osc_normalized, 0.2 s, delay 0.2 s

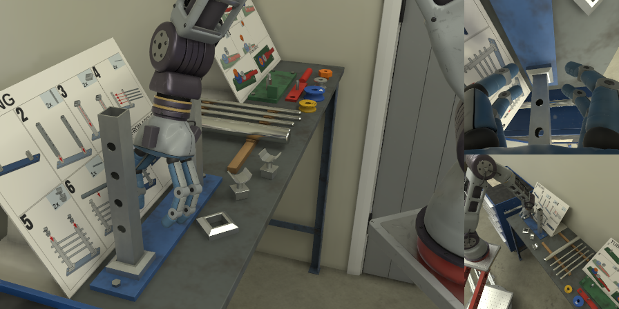R 708 -230 79, 30 25 -92, -66 75 -1, 64, tips 18 -39 147, 18 40 147, -18 39 147, -18 -39 147. Base. Camera 819 445 539, -30 -83 -47, -94 34 0

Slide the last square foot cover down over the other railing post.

[-0.224, -0.055, -0.058, 0.030, -0.071, -0.330, 0.01, 0.000, 0.000, 0.000, 0.000, 0.000, 0.000, 0.000, 0.000, 0.000, 0.000, 0.000, 0.000, 0.000, 0.000, 0.000]
